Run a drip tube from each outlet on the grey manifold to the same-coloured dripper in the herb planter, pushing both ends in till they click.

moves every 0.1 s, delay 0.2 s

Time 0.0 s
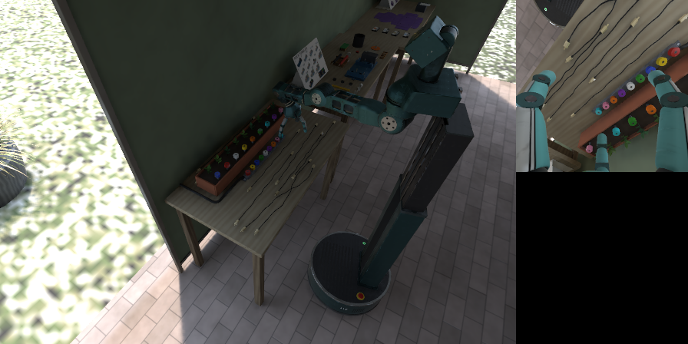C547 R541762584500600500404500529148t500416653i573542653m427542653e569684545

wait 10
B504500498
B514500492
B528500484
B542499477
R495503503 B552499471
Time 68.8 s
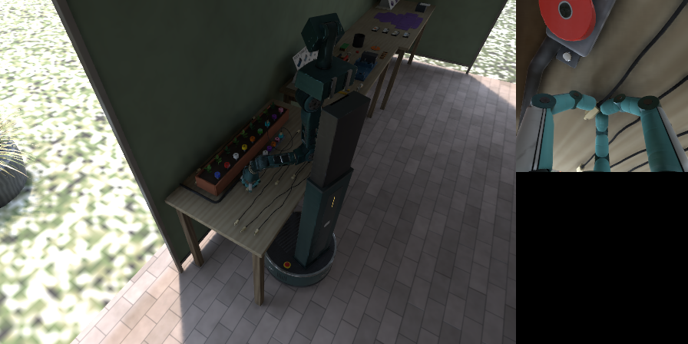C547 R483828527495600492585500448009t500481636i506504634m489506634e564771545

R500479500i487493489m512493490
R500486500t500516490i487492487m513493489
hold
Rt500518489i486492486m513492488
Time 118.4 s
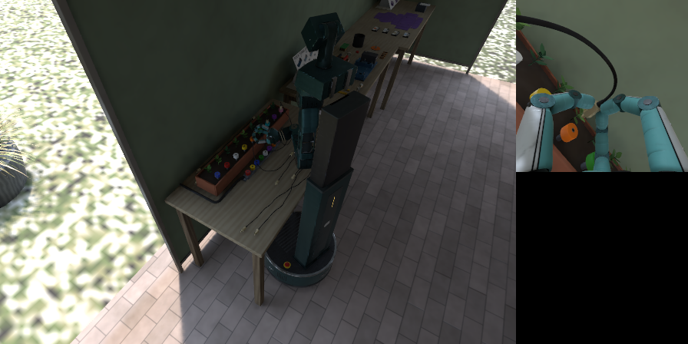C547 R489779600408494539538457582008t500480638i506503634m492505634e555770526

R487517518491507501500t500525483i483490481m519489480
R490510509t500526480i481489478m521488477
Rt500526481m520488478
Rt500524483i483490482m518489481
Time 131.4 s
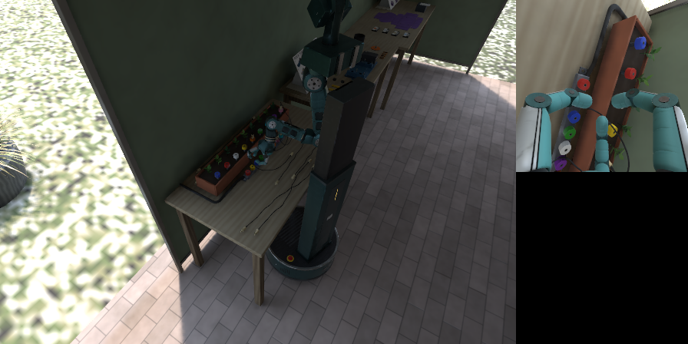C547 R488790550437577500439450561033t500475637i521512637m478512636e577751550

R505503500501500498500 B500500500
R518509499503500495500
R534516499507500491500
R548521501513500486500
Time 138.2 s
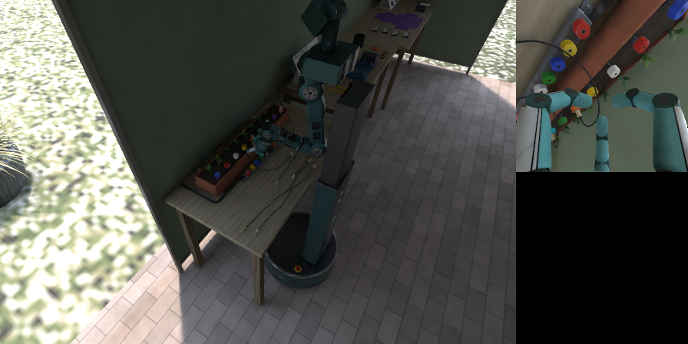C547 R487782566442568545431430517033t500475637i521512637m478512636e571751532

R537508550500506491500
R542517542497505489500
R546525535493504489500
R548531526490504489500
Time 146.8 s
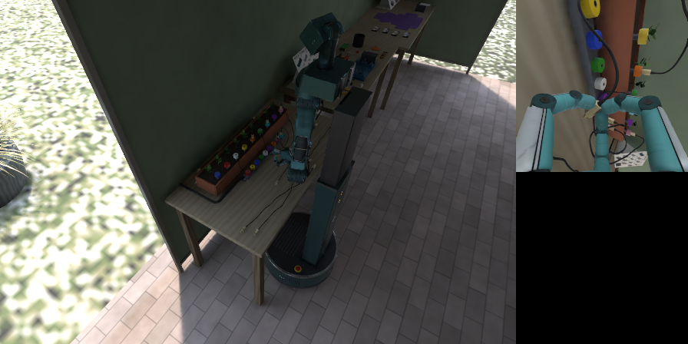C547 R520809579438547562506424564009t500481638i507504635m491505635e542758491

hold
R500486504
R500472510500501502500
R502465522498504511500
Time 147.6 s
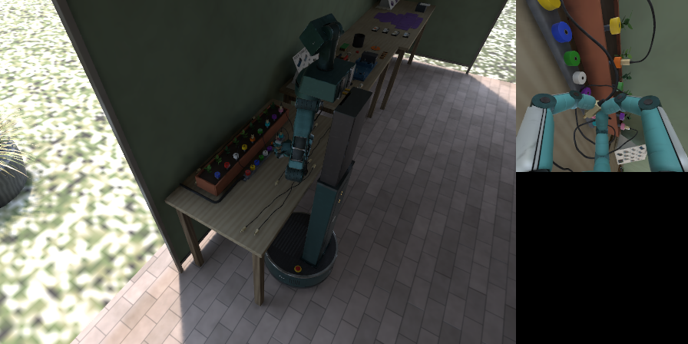C547 R521796588435540565520427566009t500481638i507504635m491505635e540763500

R514494529495510526500i484490484m515490485
R515500524495510526500t500521485i483489482m516489483
R515507520494510526500t500523483i481488480m518488481
R509517518494510526500t500525480i479487476m520487477
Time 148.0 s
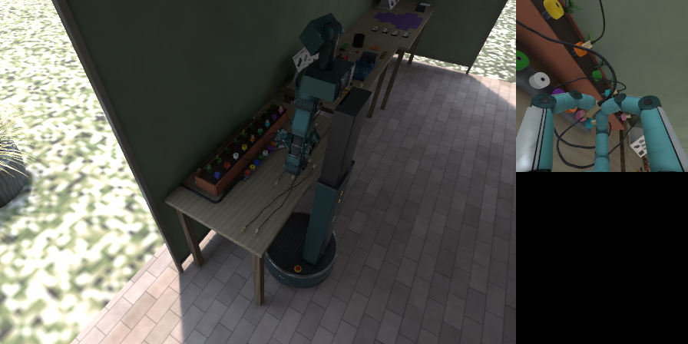C547 R525790602433521571553447566009t500481638i507504635m491505635e541768515

R499526517495509524500t500526480i478486475m521486476
R486531519497506516500i479486475m521487476
R477531521498504509500i479486475m521487476
R475526519t500527479i477487474m522487475
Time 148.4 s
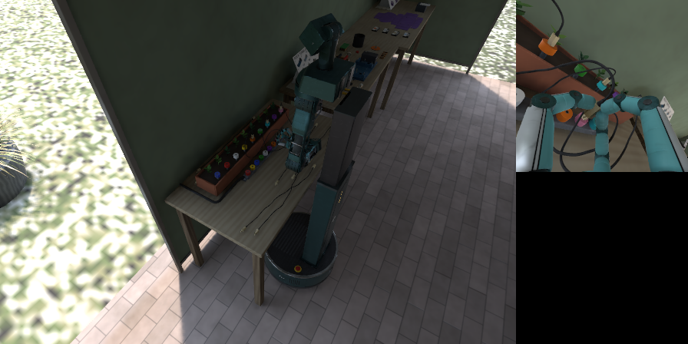C547 R529795611439502579577476560008t500481638i506504635m491505634e544770522

R479519515
R488510509
hold
R500500500499500500500t500528479i479488476m520488478
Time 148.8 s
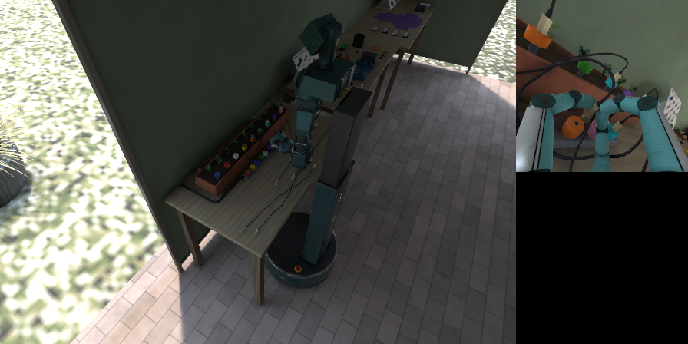C547 R520806619442498581581484557007t500480638i505503635m492505634e550771528

Rt500525483i483490481m517490483
Rt500523484i484491483m515491485
hold
hold
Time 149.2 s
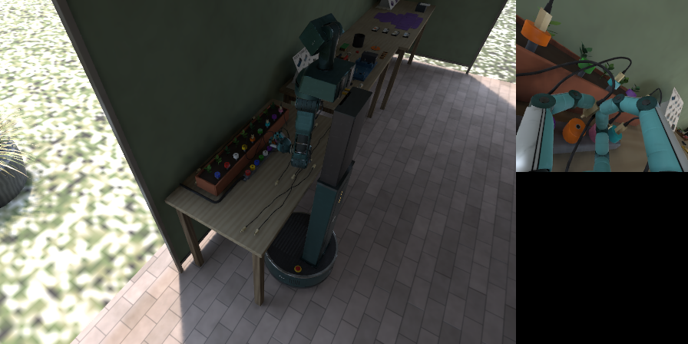C547 R519807620442499581581484557007t500480639i505503635m492504634e550771529

hold
hold
hold
hold
hold
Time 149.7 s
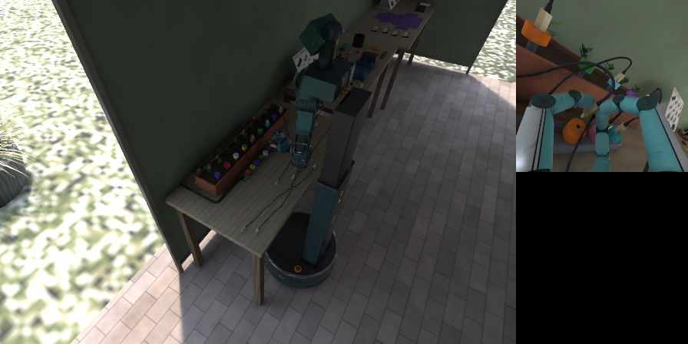C547 R519807620442499581580484557007t500479639i505503635m492504634e550771529

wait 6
R502505500502500498500
R504510499504500496500
R504510499
R502508500
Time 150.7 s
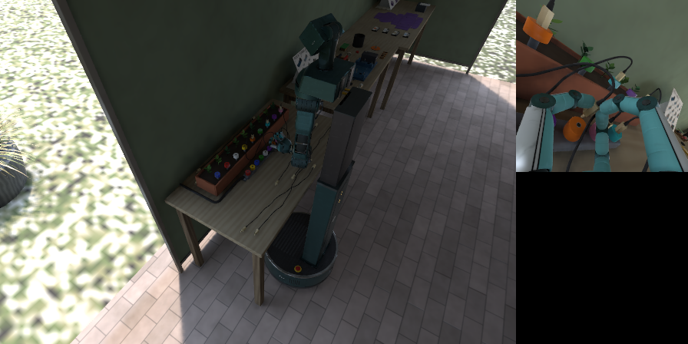C547 R520808619442499581580481557007t500479639i505503635m492504634e550771529

R500507500
R499507500
R499508500
R499510500t500526482i482489480m518490482
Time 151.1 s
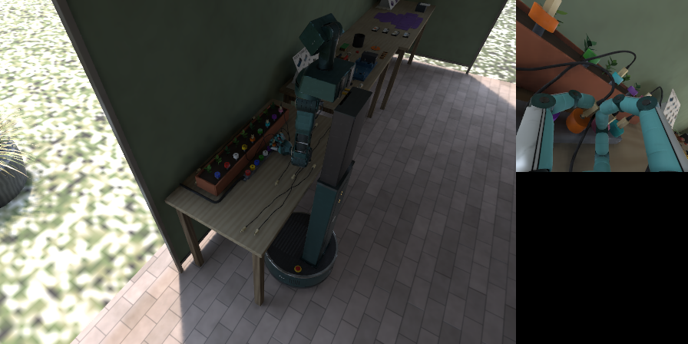C547 R521811619442498581580479556007t500479639i505503635m492504634e551771531

R499512500t500527480i479488477m520488479
R499512500t500529477i477487473m522487476
R499513500
R499513500
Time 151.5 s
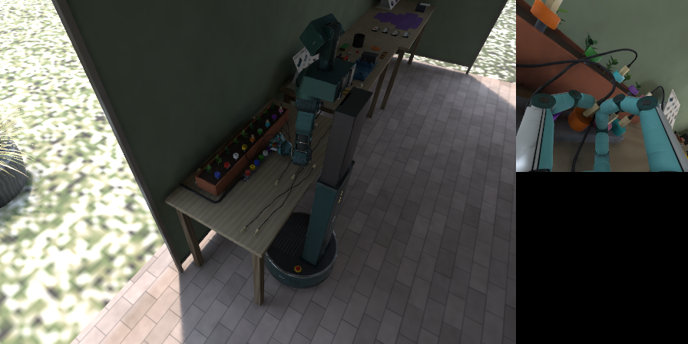C547 R521813619442496581580479556007t500480639i506503635m493504634e551771533

Rm522487475
hold
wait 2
R499511500497500497500
R498512501496500495500
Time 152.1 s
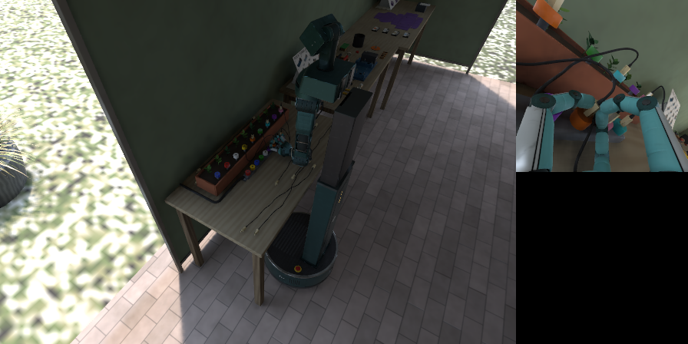C547 R521813619442496581580479556007t500480639i506503635m493504635e552771534

R498512501495501495500
R499513501493501498500
R500514502494500502500
R500514501496500505500
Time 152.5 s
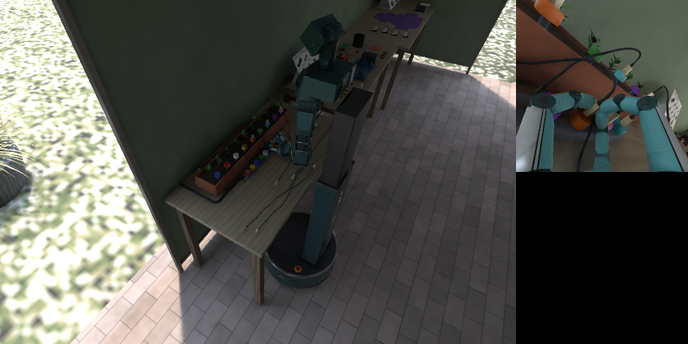C547 R520813619442500581579477557007t500480639i506503635m493504635e551771532

R501514500500501504500
R500514499504501501500
R500514499505501496500
R499513499503500493500
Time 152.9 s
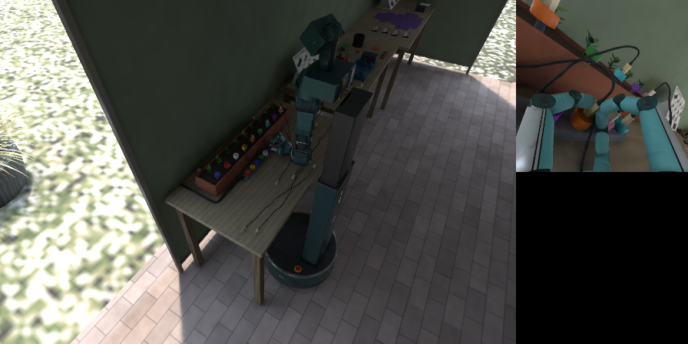C547 R521813619442498581580482557007t500480639i506503635m493504635e552771534

R499513500498500495500
R499513501495500498500
hold
hold
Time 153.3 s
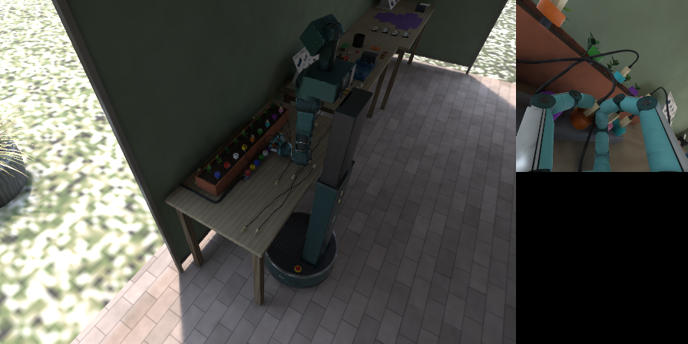C547 R521813619442496581579476556007t500480639i506503635m493504635e552771534

hold
R499507500
R500502500t500527479
R500501500t500524483i483490481m516491482
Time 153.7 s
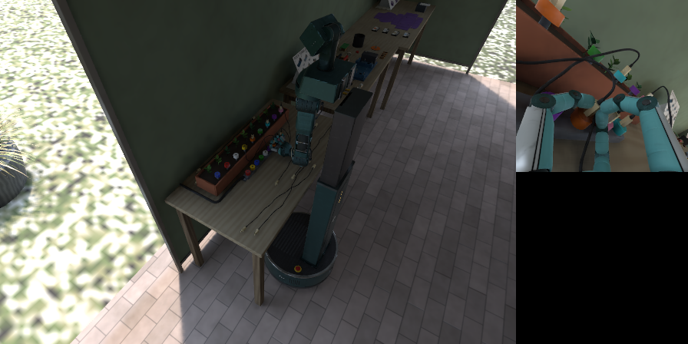C547 R520814619441497581579477556007t500480639i506503635m493504635e552771534

Rt500513492i497498494m504498494
Rt500504497i508505501m494504501
Rt500503497i510506501m492505501
Rt500504497i511506502m491505503
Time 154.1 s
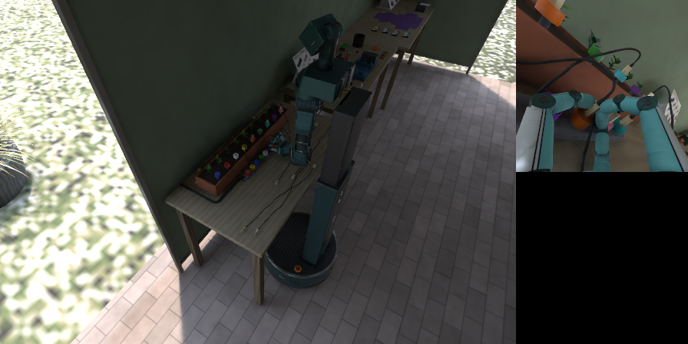C547 R520813619442499581579477557008t500479639i506503635m492505635e551771532

Rt500504497m493504503
Rt500505496i502501500m494503502
R502500501t500503497i501501500m493504502
R503499499t500500496i502501500m491505501
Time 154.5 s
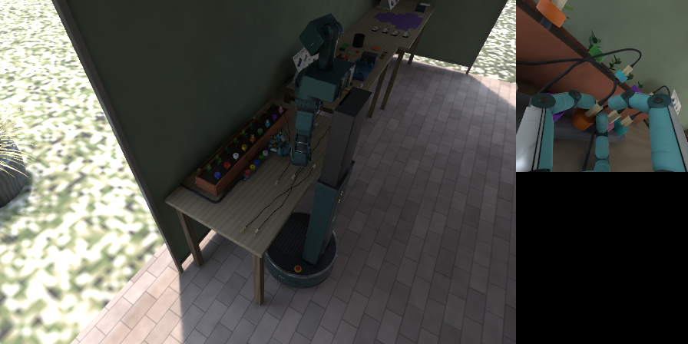C547 R520814619441499581579477557022t500480638i517510637m485509636e551771532

R504498498m492505501
hold
hold
hold
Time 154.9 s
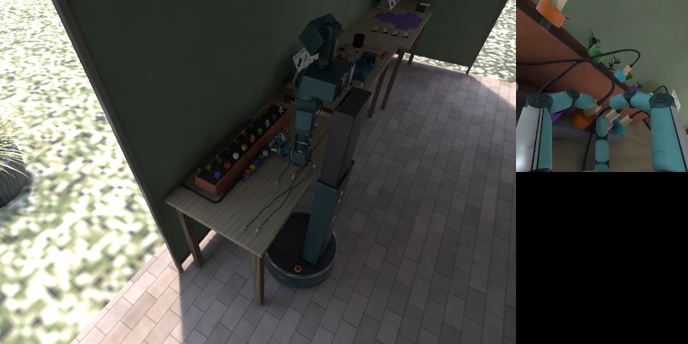C547 R521813618442499581579477557030t500478636i518511637m477513637e551771531

Rm501500501
R501500500t500499499i502501500m499500500
R503498496m500500499
R506495492t500497500i504502500m498501500
R509493487t500496501i504502500m497501500
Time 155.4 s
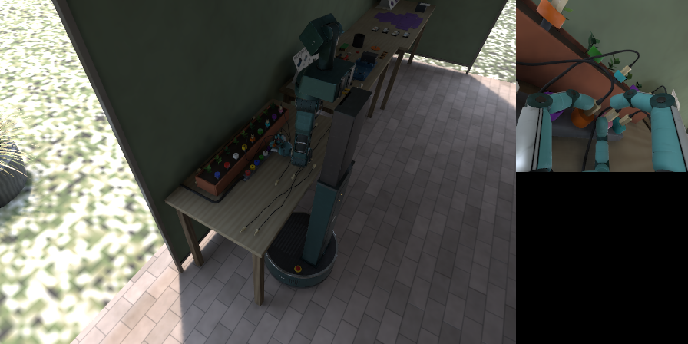C547 R521813618442499581579477557031t500477635i519511637m477513637e551771531

R511491484t500496502
R512489482t500494502i505503500m495503500
R513488482499501500500t500497501i502501500m497502500
R514489482495503501500t500494503i506504503m492504503
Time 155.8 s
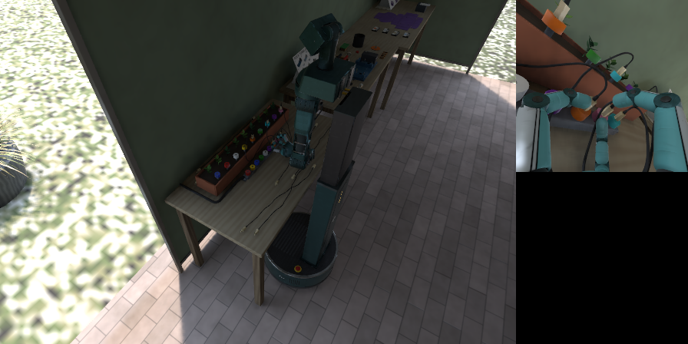C547 R525810613442499581579477557038t500474635i523513637m475515637e548770527

R514490482490506502500t500493505i506504505m492505506
R513490482485511502500m492505506
R513490483480514501500m494503505
R512489484477516500500
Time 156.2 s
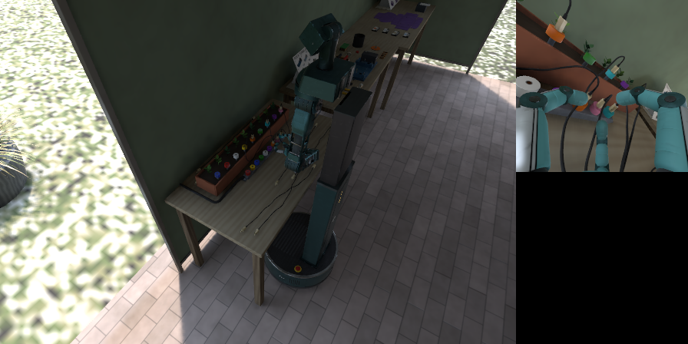C547 R530805606445504583582482555052t500467639i529517639m468518640e541769521

R512490483475516500500m497502501
R512491480474517500500
R512491476473518499500m493504499
R512491470473518498500m490506499
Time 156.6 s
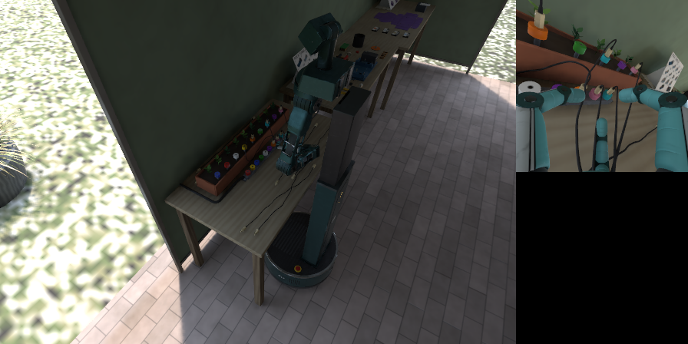C547 R535801603461529588591496542055t500464642i531518642m470517644e531765512

R513492465473518498500m488507498
R511495470473518498500m489506498
R508498476474517499500m497502499
R505504480475516499500m503498499
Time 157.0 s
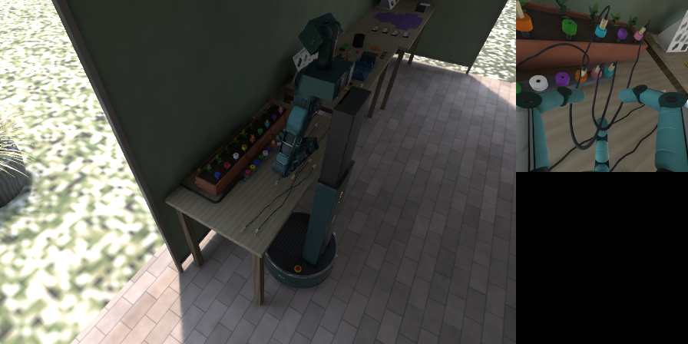C547 R540799595480560578598505521057t500463642i531518642m468519643e525761504

R505508478475515499500t500502498i499499498m506496498
R505509474476515499500t500503499i496498499m508495499
R505510469476515499500t500501499i498499497m505497497
R505512467477515499500t500503496i498499498
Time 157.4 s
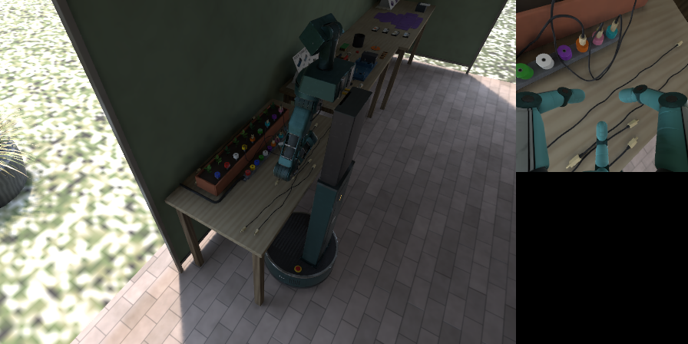C547 R543800584496584554600507496058t500464641i531518641m466520641e528758496

R505513467477515498500t500506499i491495496m509495496
R504513468477516497500t500499500i499500497m501500497
R505513467477516497500t500502498i498499498m503499498
R505513466479516497500i498499499m503498499
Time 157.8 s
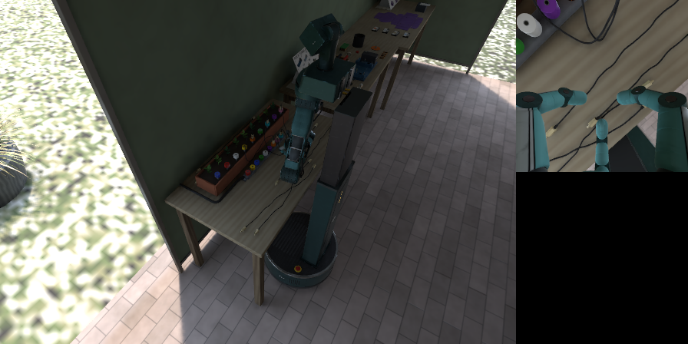C547 R545806570506597522596501473047t500468638i527516638m472516638e535757491

R505513468481515496500t500503498i496498500
R504512475485511496500t500503500
R503510482489508497500t500503500
R501506491494504498500t500504498i496498498m504498498
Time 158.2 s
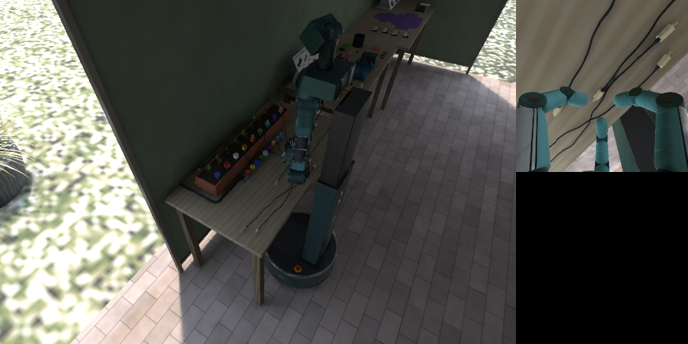C547 R547811555512599490588485454039t500470636i524514636m477513636e542757488

Rt500508497i491495495m509495495
Rt500501500i499499500m501500500
R500500500t500500502i503502502m497502502
R501501500501500501500t500498502i505503503
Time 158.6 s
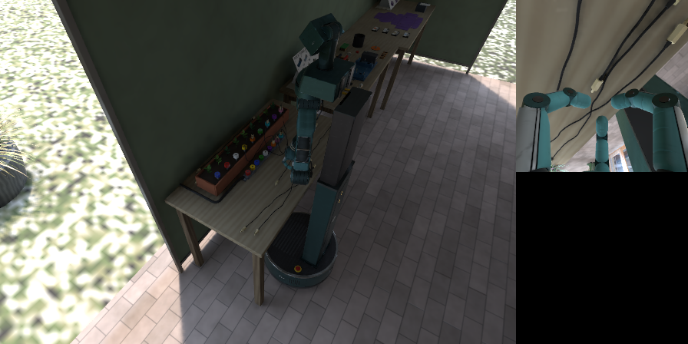C547 R548814550514597479584477450029t500475635i519511635m481511634e545757488

R503507502504500503500
R506513505508500506500
R507516507511499507500
R507517507512499507500
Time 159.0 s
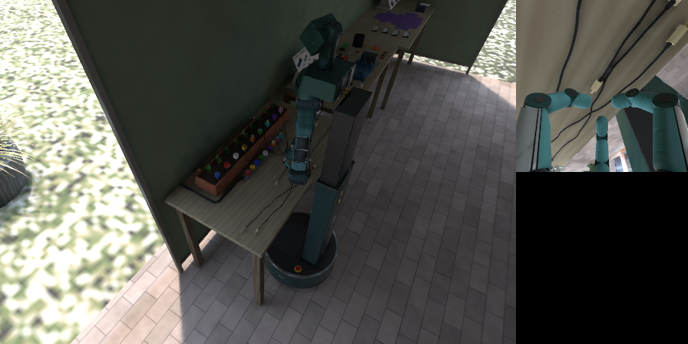C547 R549815550512598481584480450033t500475637i521512636m479512636e540756488

R507517507511499507500
R506517506508500505500
R503518504
R501515500
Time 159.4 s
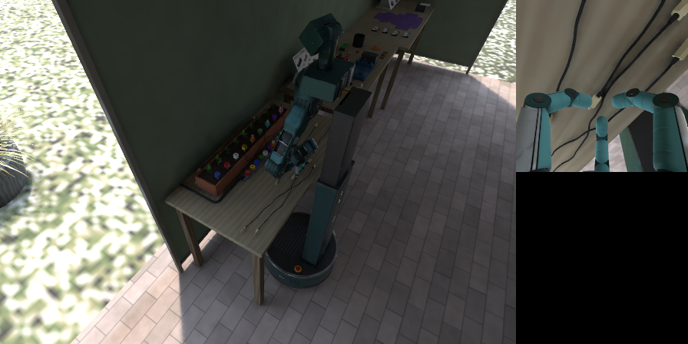C547 R551822553501600497586497449033t500475636i521512636m478512636e515756504

R501510499
R499505501
R496501503
R494500504
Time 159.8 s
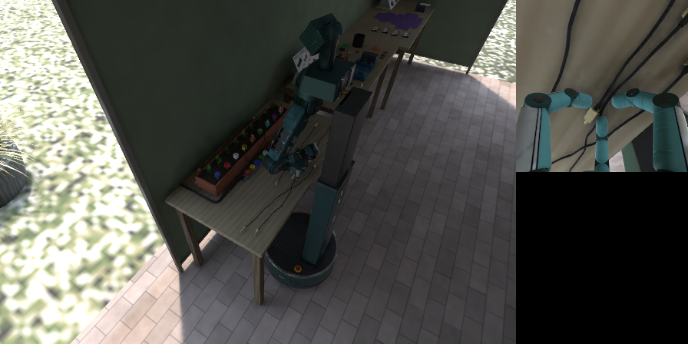C547 R552828554500600500586500448033t500475636i521512636m478512636e514757508

R493500504
R493500504
R493499504
R494499504
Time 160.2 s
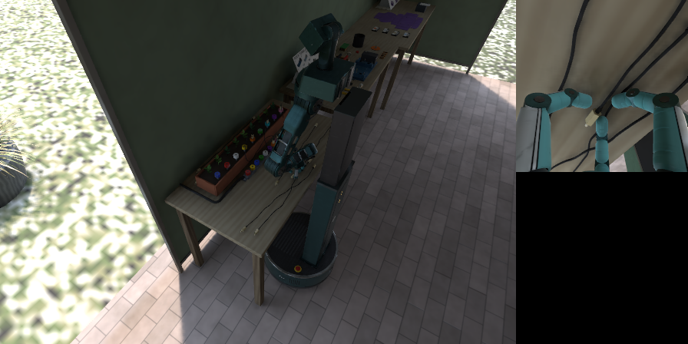C547 R550829556500600500586500448033t500475636i521512636m478513636e518757503

R495499503
R498493502
R499485500
R498480495498500501500
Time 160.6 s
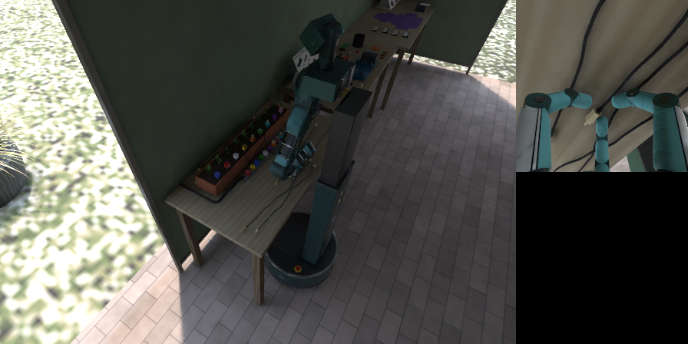C547 R547828557500600500586500448033t500475636i521512636m478513636e523756497

R496478490496500503500
R495478487494500504500
R494478487494500504500
R496485491496500502500
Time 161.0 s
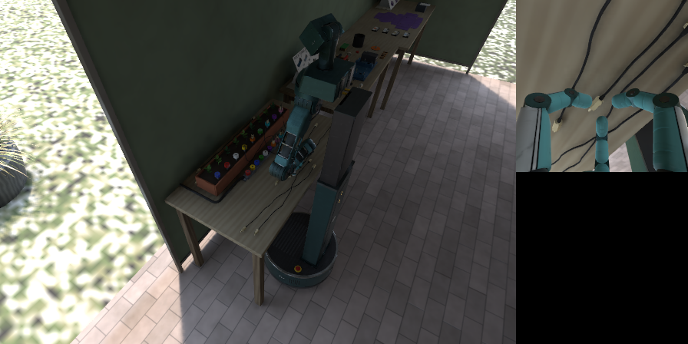C547 R546821555498600498586500448033t500475636i521512636m478513636e521755496

R498494496498500501500
hold
hold
R502513503500507500500
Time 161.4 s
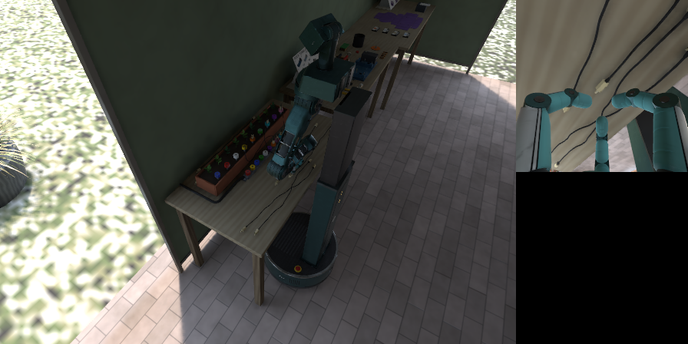C547 R544814551494600492586500448033t500475636i521512636m478513636e519755497

R503526506500513500500
R502529505500511500500
R501525503
R501519501
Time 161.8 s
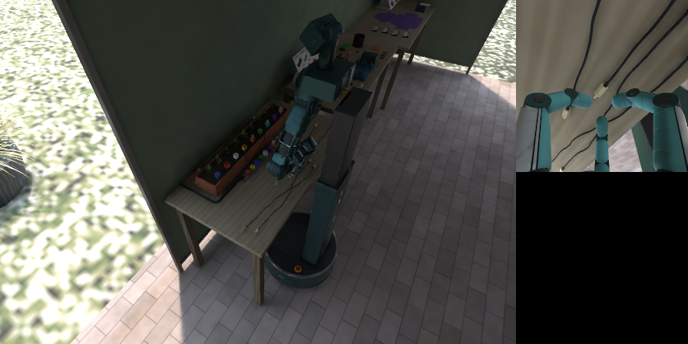C547 R545820552493599492580501441033t500475636i521512636m478513636e519755498

R500513500
R500507500
R500504500
R500502501
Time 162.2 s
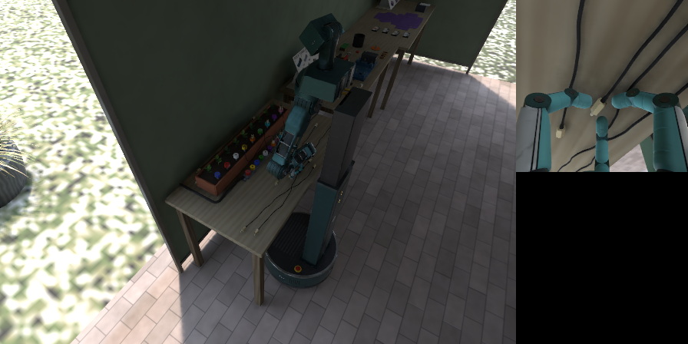C547 R545828553493599492578501438033t500475636i521512636m478513636e519756499

hold
hold
Rt500504500i498499500m502499500
Rt500506500i496498500m504498500
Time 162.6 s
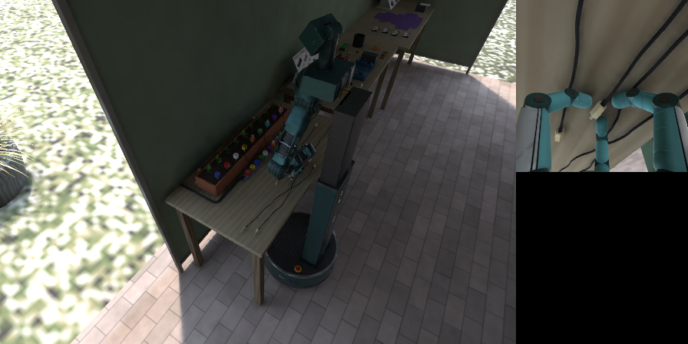C547 R545829553493599492578501438033t500475636i521512636m478513636e520756499

hold
Rt500504500i496498500m504498500
Rt500503500i496498500m504498500
Rt500503500i496498500m504498500
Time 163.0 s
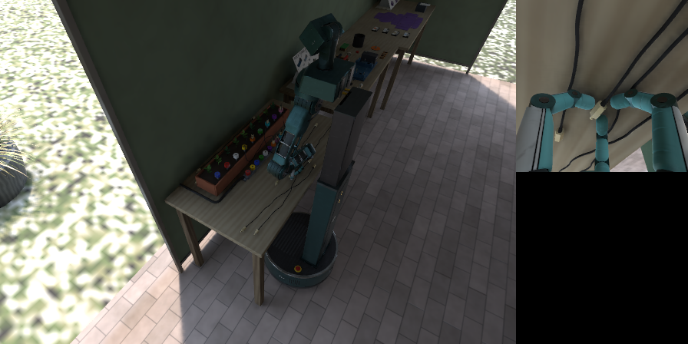C547 R545829553493600493578501438026t500480636i519511636m481511636e520756499

Rt500503500i496497500m504498500
Rt500498500i496497500m500500499
Ri498499500
Rt500504498i495497497m506497497
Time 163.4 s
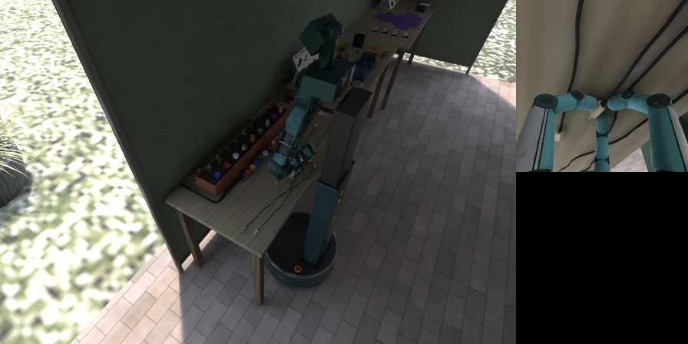C547 R545829553493599493578501438019t500483637i515509637m484509637e520756499

hold
R500498500t500505498i497498497
R500495500i497498497m505497497
R500489500t500505497i496498497m505497496
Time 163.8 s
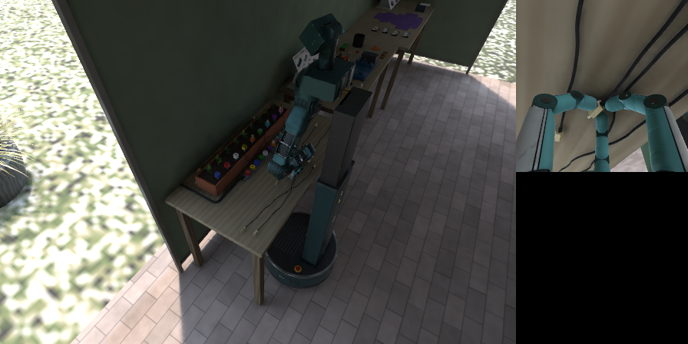C547 R545829553493599493578501438015t500483637i512507636m486508636e520756499

R500484500t500506496m506497496
R500480499t500507496i496497497m506496496
R500479499
R500486500t500508496i495497496m507496495
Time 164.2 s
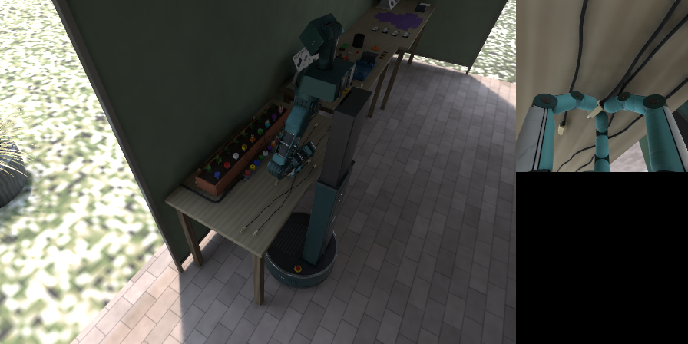C547 R545825553493599493578501438014t500483637i511506635m487508636e519756498

hold
Rt500509494i494496495m508495494
hold
R500501500t500510494i492496495
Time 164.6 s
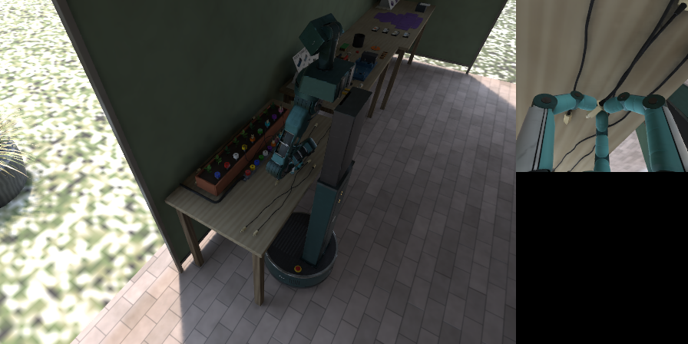C547 R545819553493599493578501438013t500482637i511506634m488507635e518755498

R500507500t500511494i492495494m509494493
R499513500
R499517500t500512493i491495493m511494492
R500517500
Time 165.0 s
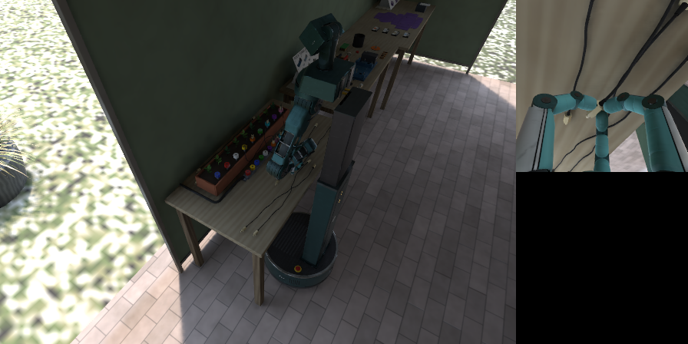C547 R545820553493599492578501438012t500482637i510506634m488507635e519755498

R500514500t500513492i491494492m512493491
R500510500t500510494i493496494m509494493
Rt500503498i498498498m503498498
Rt500499500i501500500m499500500
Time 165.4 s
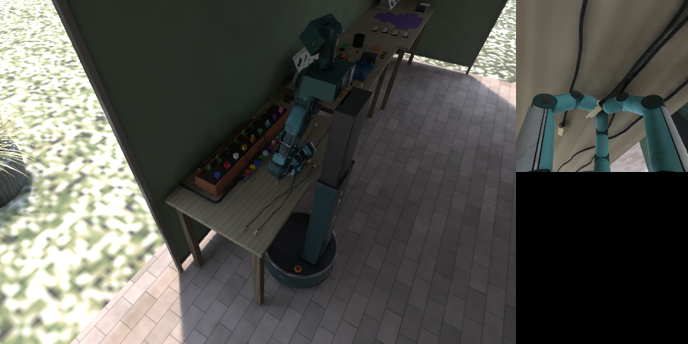C547 R545827553493599492578501438012t500482637i509505635m488507636e520756498

Rt500499500i501501500m499501500
R500500500t500498500i502501500m498501500
Rt500498500i503502500m497502500
Rt500495499i507504500m494503500
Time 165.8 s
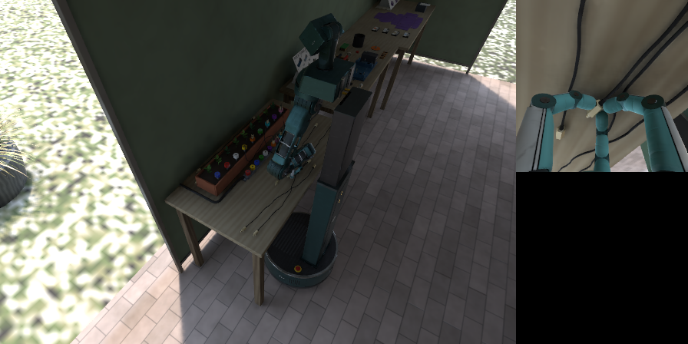C547 R545828553493599492578501438014t500481637i510506635m488507636e520756499

Rt500494499i509505501m492504500
Rt500496499i508505501
Rt500499500
Ri503502501m498501501
